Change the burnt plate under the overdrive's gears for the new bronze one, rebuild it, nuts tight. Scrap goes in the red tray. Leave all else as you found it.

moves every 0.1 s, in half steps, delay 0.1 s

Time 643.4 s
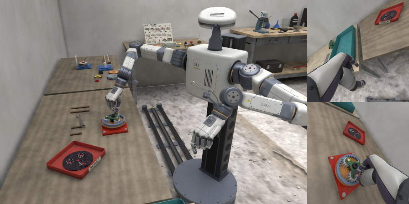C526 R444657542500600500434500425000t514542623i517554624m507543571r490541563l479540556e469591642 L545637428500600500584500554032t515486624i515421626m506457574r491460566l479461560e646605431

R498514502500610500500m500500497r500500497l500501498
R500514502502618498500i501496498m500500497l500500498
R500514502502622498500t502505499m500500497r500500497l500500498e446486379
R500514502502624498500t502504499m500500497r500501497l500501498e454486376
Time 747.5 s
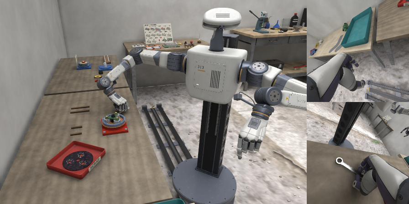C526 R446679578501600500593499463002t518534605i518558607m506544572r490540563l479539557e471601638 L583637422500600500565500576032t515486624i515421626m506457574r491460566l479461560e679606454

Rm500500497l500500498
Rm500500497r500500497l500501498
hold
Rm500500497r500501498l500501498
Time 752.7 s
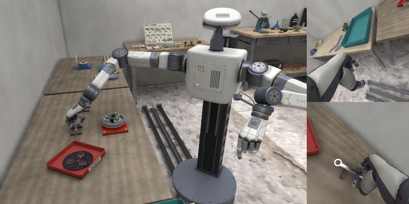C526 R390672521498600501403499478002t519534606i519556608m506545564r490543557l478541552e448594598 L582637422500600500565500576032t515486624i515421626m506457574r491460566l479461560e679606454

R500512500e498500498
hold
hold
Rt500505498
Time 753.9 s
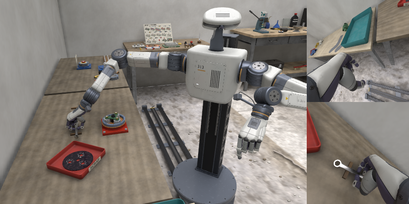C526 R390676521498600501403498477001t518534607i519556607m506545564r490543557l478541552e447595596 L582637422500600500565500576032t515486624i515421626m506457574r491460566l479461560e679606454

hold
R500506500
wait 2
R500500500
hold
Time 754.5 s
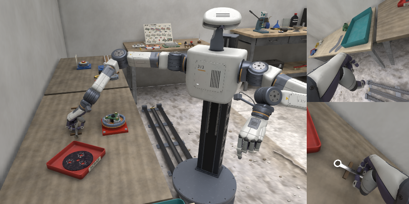C526 R390676521498600500403498477001t518534606i519556607m506545564r490543557l478541552e447595595 L583637422500600500565500576032t515486624i515421626m506457574r491460566l479461560e679606454

R498500500 L498500500
hold
R500500500
hold
R500500500 L498500500
hold
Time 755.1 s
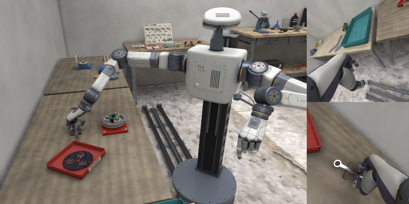C526 R390676520498600501403499477001t518534607i519556607m506545564r490543557l478541552e447595595 L582637422500600500565500576032t515486624i515421626m506457574r491460566l479461560e679606454

Rt500503498i500498499
Rt500501500i500499500
Rt500499500i500501500
Rt500496501i500504500
Rt500494501i499507500
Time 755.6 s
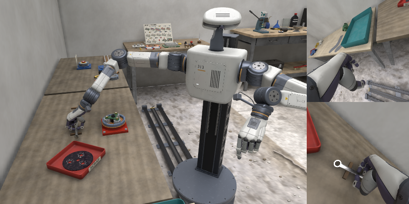C526 R390676520498600501403499477002t518534607i519557608m506545564r490543557l478541552e447595595 L582637422500600500565500576032t515486624i515421626m506457574r491460566l479461560e679606453

Rt500493501i499510500m500499505r500498503l501498503
Rt500496500i499506500m500499507r500497504l500499503
Rt499499499m500499507r500497504l501498504
Rm500500505r500500505l500499505
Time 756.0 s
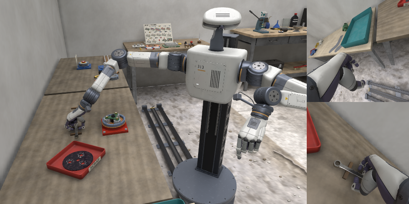C526 R390676521498600501403499477013t518527608i518566608m506544569r490541560l478540554e447595595 L582637422500600500565500576032t515486624i515421626m506457574r491460566l479461560e679606453

hold
Rt500500499r500501503l500500502
Rm500500501r500500502l501500501
R500498500
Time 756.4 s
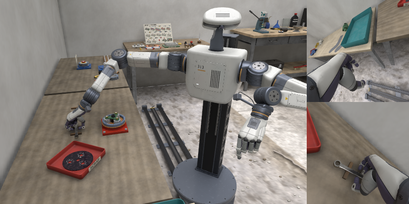C526 R390676520498600501403499477013t517527606i518566608m506544574r490540565l478539559e447595595 L582637422500600500565500576032t515486624i515421626m506457574r491460566l479461560e679606453

R502494500
R502484500
R502468500
R500454500
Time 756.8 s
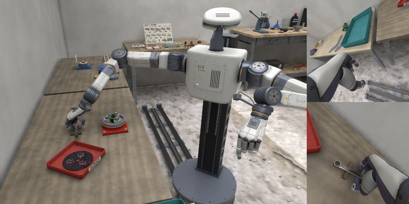C526 R390674521498600501403499477013t517527606i518566608m506544574r490540566l479539559e447595596 L582637422500600500565500576032t515486624i515421626m506457574r491460566l479461560e679606453

R500458500
R500470500
hold
R500496500
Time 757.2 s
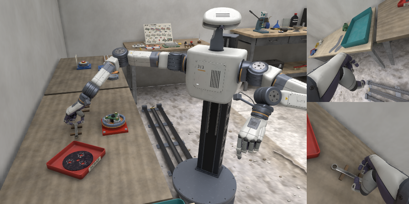C526 R390667521498600501403498477013t517527606i518566608m506544574r490540566l479539559e448594598 L582637422500600500565500576032t515486624i515421626m506457574r491460566l479461560e679606453

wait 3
Rt501497505i499505507m500500505
Rt501486515i498517516m499503522
Rt500473517i503530516m499525543
Rt501468511i504529508m500557543
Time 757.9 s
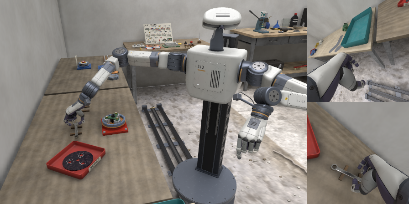C526 R390667521498600501403499477028t518519617i516579621m505544589r490540566l479539559e448594599 L582637422500600500565500576032t515486624i515421626m506457574r491460566l479461560e679606453

Rt498475503i506520501m500558526
Rt497487499i505506500m501537507
Rt497495499i503503500m501514500
Ri502501500
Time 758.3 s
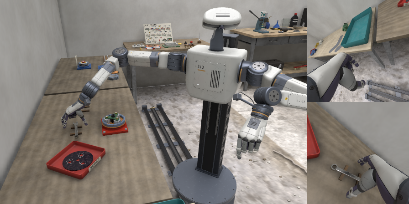C526 R390667521498600501403499477096t516489623i523604625m506604626r490540566l479539559e448594599 L582637422500600500565500576032t515486624i515421626m506457574r491460566l479461560e679606453

hold
Rt500511501i500490500m500489499
Ri500488501m500488500
Rt500514501i500488500m500489500
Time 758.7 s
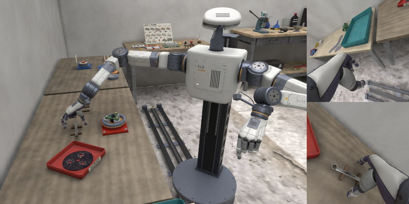C526 R390667521498600501403499477090t515494624i524598626m506600625r490540566l479539559e448594599 L582637422500600500565500576032t515486624i515421626m506457574r491460566l479461560e679606453

Rt500512500i500489500m500488500
R500500500500498500500t500512500i500489500m500488500
Rt500512500i500488500m500488500
Rt500511500i500488500m500488500
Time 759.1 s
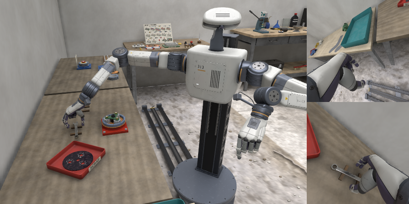C526 R390667521498600501403499477060t515509624i524583626m506585625r490540566l479539559e448594599 L582637422500600500565500576032t515486624i515421626m506457574r491460566l479461560e679606453

R500500500498498500500t500510500i500488500m500488500
Rt500509500m500488500
Rt500509500i500494500m500495500
R500500500500498500500t500503500m500496500
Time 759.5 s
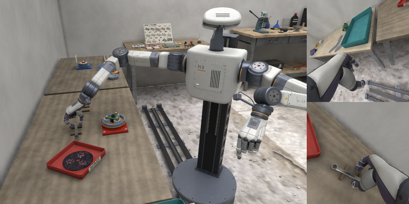C526 R390667521498600500403498476034t515521625i524570626m506570626r490540566l479539559e448594599 L582637422500600500565500576032t515486624i515421626m506457574r491460566l479461560e679606453

R500502500500496498500t500503500
Rt500503499i500497499m500496499r500500499
Rt500502500i500499500m500499500r499500500
R502500500500498500500
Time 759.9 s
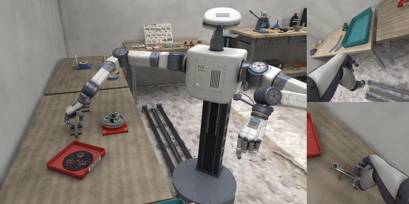C526 R390667521499600500403499474025t515526624i524567625m506566625r490540565l479539559e448594599 L582637422500600500565500576032t515486624i515421626m506457574r491460566l479461560e679606453

Rr500500501
R500500500500498500500
hold
R500502500500498500500
hold
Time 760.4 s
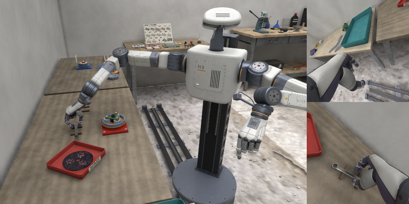C526 R390667521499600500404499473026t515526625i524567626m506567625r490540566l479539559e448594600 L582637422500600500565500576032t515486624i515421626m506457574r491460566l479461560e679606453

hold
hold
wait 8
R500508498500496498500
R499516496500494498500
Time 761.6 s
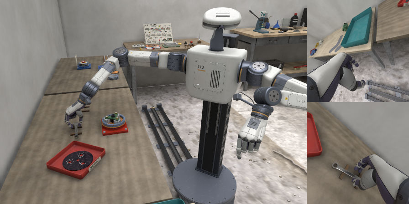C526 R390667521499600500404499472026t515526625i524567626m506567625r490540566l479539559e448594600 L582637422500600500565500576032t515486624i515421626m506457574r491460566l479461560e679606453

R499524496500494500500
R499524496498496500500
R500522498
R500518500500498500500
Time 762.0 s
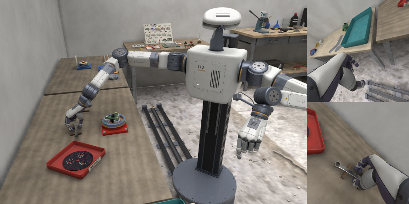C526 R390672520500600500405500468026t515526625i524567626m506567625r490540566l479539559e448595599 L582637422500600500565500576032t515486624i515421626m506457574r491460566l479461560e679606453

hold
hold
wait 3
Rt500506500i500494500m500495500
R498500498
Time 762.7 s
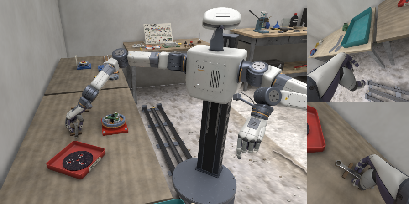C526 R390673520500600500405500468025t515526625i524567626m506567626r490540566l479539559e448595598 L582637422500600500565500576032t515486624i515421626m506457574r491460566l479461560e679606453

Rt500506500i500494500m500494500
Rt500505500i500494500m500494500
Rt500505500i500494500m500494500
Rt500501500m500494500
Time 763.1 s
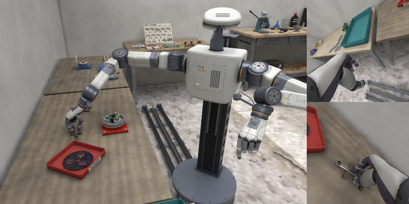C526 R390673520500600500405500468011t515533625i524559626m506559626r490540566l479539559e448595598 L582637422500600500565500576032t515486624i515421626m506457574r491460566l479461560e679606453

Rt500504499i499497499m500498499
Rt501510497i499497498m500498498r500500497l500501498
Rl500500497
Rt501511497i499495499m500496498r500500497
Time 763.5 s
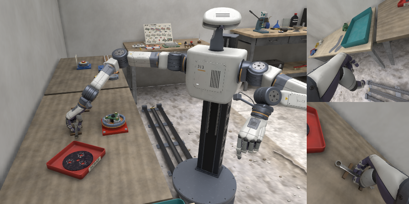C526 R390673520500600500405500468010t515533625i524558626m506558626r490540565l479539558e448595598 L582637422500600500565500576032t515486624i515421626m506457574r491460566l479461560e679606453

Rm500495498r500500497l501500498
Rr500500497l501501498
hold
Rr500500497l500500498
hold
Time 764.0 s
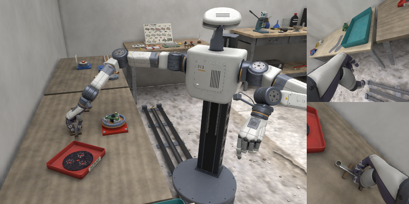C526 R390673520500600500405500468009t515534625i524558626m507558626r490540561l479540555e448595598 L582637422500600500565500576032t515486624i515421626m506457574r491460566l479461560e679606453

Rr500501498l500501498
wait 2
Rt500505499i500497499m500498499
Rt501500500i500500501m500499500r500499500l500499501
Rt500498500i500502500m500502500
Rt500496500i500504500m500504500
